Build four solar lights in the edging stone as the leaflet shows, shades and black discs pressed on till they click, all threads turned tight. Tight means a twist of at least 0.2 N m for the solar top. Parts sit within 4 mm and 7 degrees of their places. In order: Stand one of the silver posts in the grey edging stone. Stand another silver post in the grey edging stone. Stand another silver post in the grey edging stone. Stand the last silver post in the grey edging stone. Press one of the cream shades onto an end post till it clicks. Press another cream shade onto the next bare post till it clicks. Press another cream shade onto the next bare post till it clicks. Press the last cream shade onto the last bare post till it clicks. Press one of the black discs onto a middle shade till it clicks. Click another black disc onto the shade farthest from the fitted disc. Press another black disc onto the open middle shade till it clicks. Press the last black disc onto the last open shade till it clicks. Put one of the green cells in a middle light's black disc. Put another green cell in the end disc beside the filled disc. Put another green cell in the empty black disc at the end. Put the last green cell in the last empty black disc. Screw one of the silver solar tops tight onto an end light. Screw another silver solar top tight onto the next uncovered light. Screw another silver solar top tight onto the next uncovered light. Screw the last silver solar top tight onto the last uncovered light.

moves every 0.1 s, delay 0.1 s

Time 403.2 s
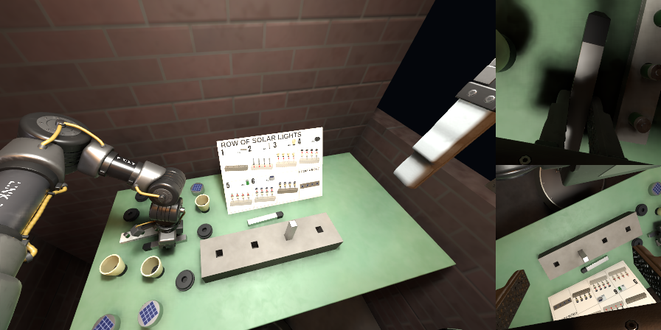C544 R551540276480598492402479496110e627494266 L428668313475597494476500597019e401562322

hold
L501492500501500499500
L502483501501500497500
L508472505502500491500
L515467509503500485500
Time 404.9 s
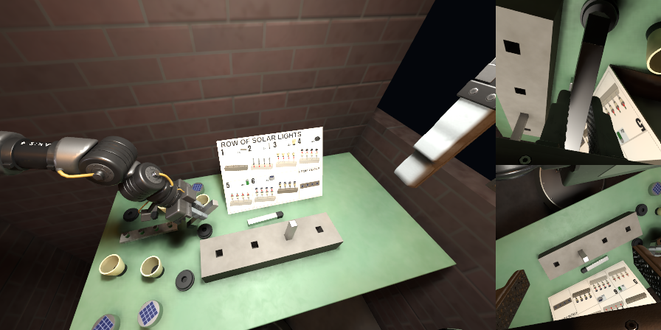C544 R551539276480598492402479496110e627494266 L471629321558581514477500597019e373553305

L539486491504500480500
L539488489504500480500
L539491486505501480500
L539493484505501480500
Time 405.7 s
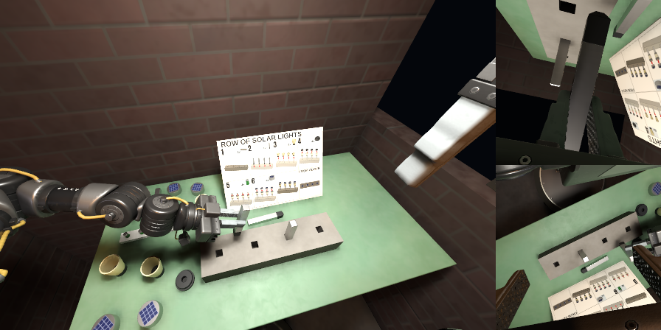C544 R551539276480598492402479496110e627494266 L500623310589541520478501598019e375585301

L523511484504499485500
L514512489503499489500
L506510495502500494500
hold
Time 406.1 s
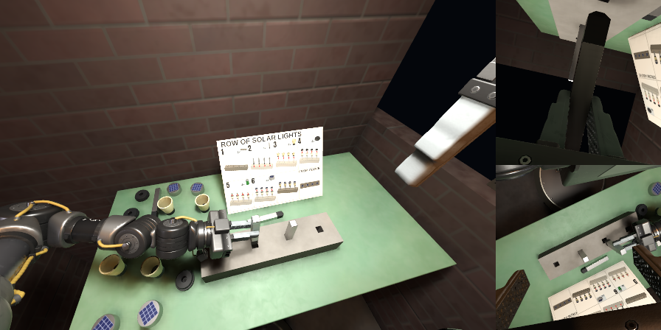C544 R551539276480598492402479496110e627494266 L506626305594526522477500597019e378602295

hold
hold
hold
L500503499
L500506499
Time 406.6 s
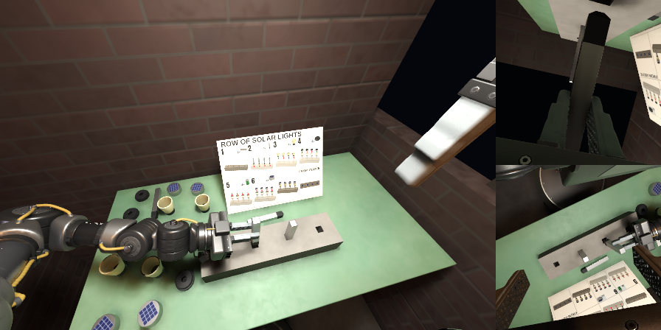C544 R551539276480598492402479496110e627494266 L506627305594525522477500597019e377602295

L500508499
L500507499
L501507499
L500507499
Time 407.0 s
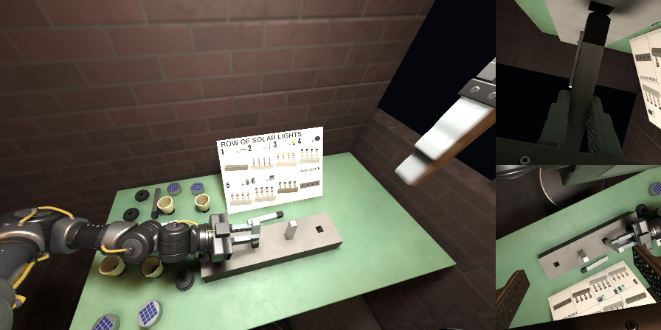C544 R551539276480598492402479496110e627494266 L506630305594525522478500597019e378604294

L500507500
L500507500
L500507500
L500507500
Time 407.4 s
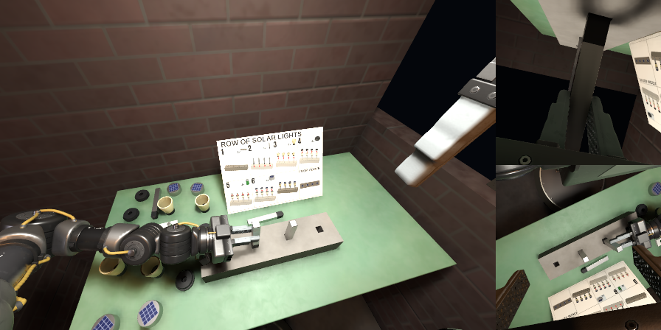C544 R551539276480598492402479496110e627494266 L506632305594525522477500597019e378605293

L500506500
hold
hold
hold
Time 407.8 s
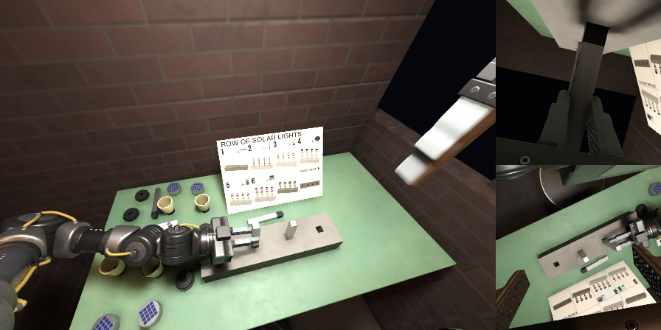C544 R551539276480598492402479496110e627494266 L506633305594525522477500597019e378606292

L500508500
L500515499
L500520499
L500518499
L500517499
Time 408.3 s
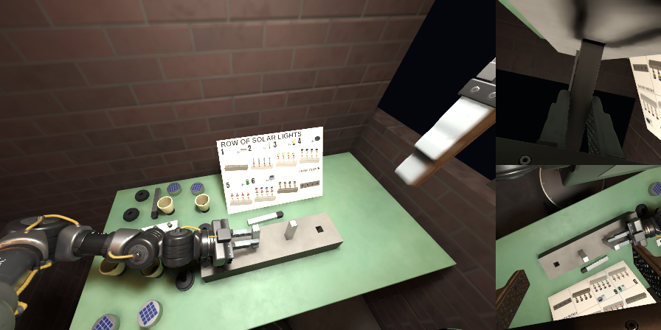C544 R551539276480598492402479496110e627494266 L506639305594525522477500597019e379609290

L501513499
L501511499
L500509499
L500506499
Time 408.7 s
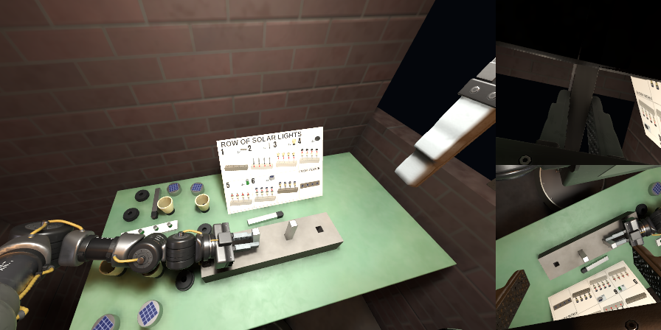C544 R551539276480598492402479496110e627494266 L507643305594525522477500597019e379611289

hold
hold
hold
L500501500500500500500
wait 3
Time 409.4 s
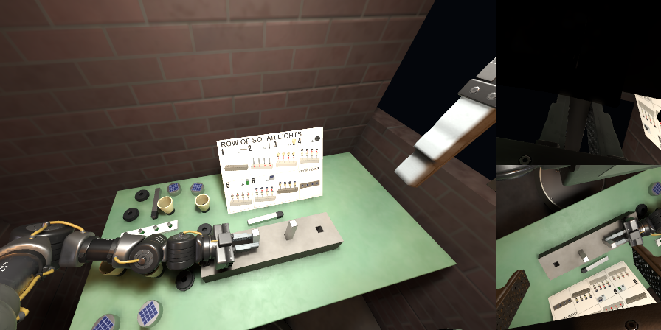C544 R551539276480598492402479496110e627494266 L506643305594525522477500597019e379611289

hold
hold
hold
hold
L500501500500500500516
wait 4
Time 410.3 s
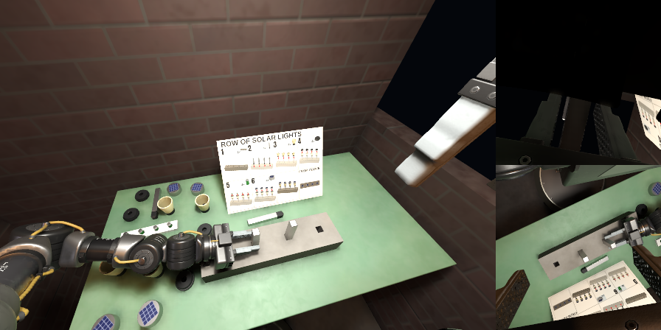C544 R551539276480598492402479496110e627494266 L506643305594525522477500597035e379611289

hold
L490498497
L480496495499499500500
L475496498494496501500
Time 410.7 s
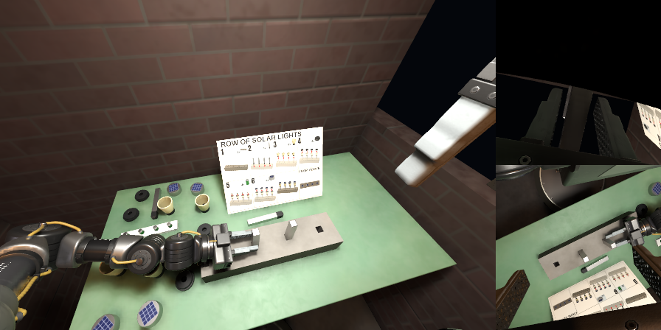C544 R551539276480598492402479496110e627494266 L503642304594525522477500597035e376610286

L477498503488492502500
L481499509484489502500
L483500512483488501504
L485500514483487500500
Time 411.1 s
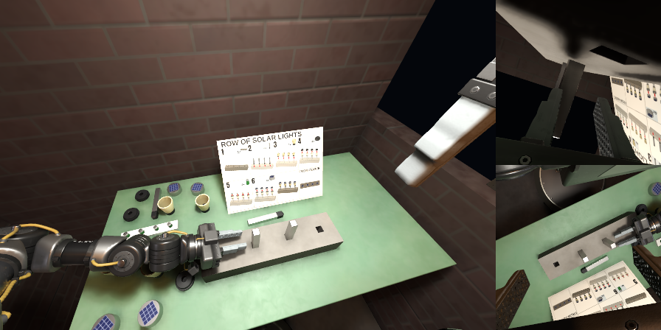C544 R551539276480598492402479496110e627494266 L495641307590532529464518592037e370605284

L485501514484487499500
L486500513484486498500
L486500513484486498500
L486500513484486497500e495491501
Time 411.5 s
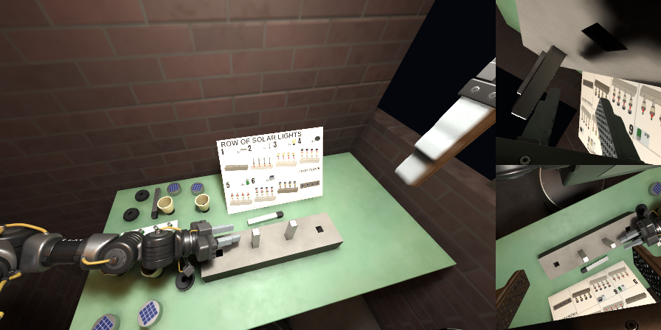C544 R551539276480598492402479496110e627494266 L489641312585538537449538577039e367603283

L487501513485486497500
L487501512485486496500
L487501512485486496500
L487501512485486495500
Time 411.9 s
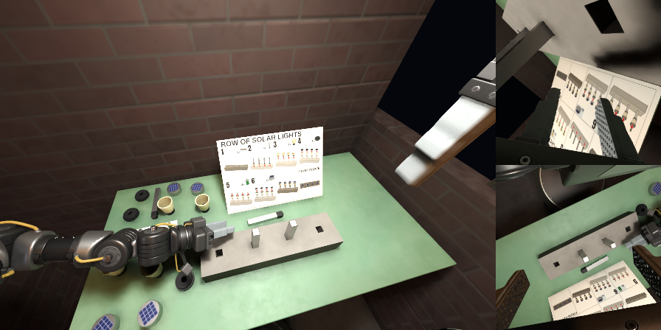C544 R551539276480598492402479496110e627494266 L483641318578543545438557553039e365600283

L487500512486486495500
L487500512486485494500
L488500511486486494500
L487501511486485494500
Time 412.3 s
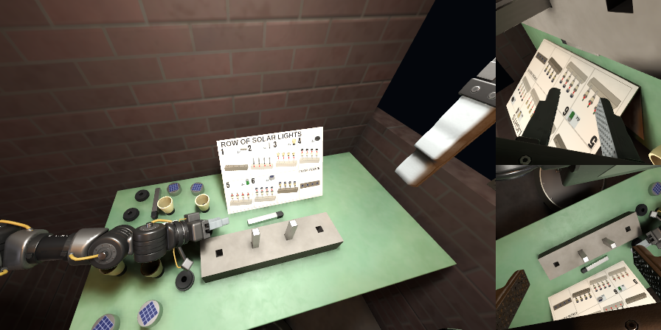C544 R551539276480598492402479496110e627494266 L478641322572546551435571528039e364598282

L487501511486486494500
L487502511486485493500
L488502512486485493500
L488501511487486493500
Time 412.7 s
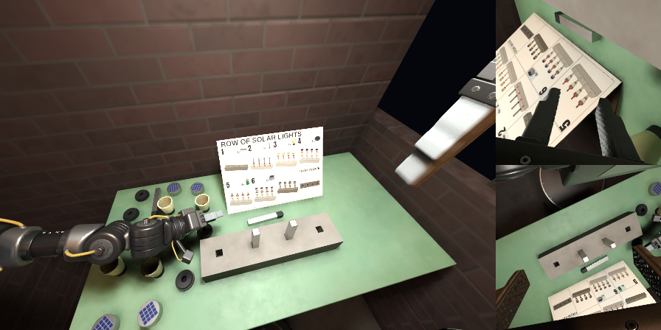C544 R551539276480598492402479496110e627494266 L473641326566550556438579503039e363596282

L487501511487486493500e497488505
L487501510487485493500
L487501510487485493500
L488501510487485492500
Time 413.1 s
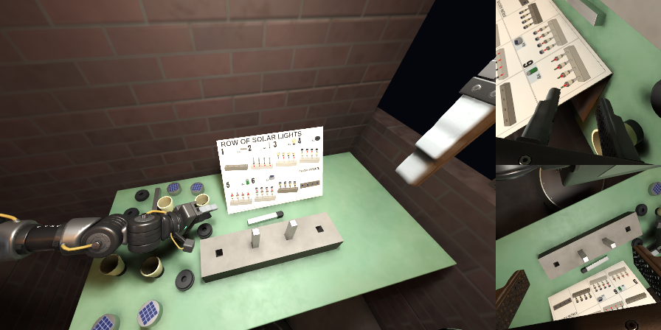C544 R551539276480598492402479496110e627494266 L468641331559554559450583474039e362591284

L487502510487485492500
L487502510487485492500
L487502510487485492500
L487501510488485492500
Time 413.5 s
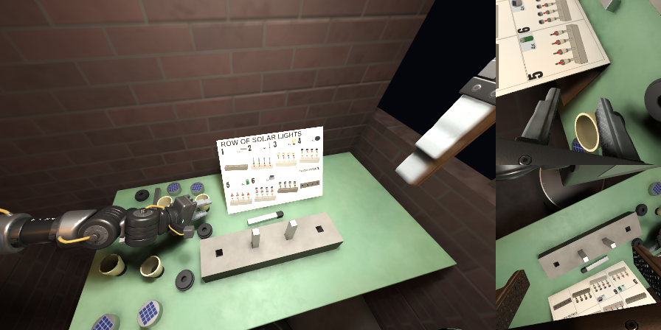C544 R551539276480598492402479496110e627494266 L463641335553559561467581451039e361587285

L487501510488485492500
L487502510488485493500
L487502509487485493500
L487502509487485492500
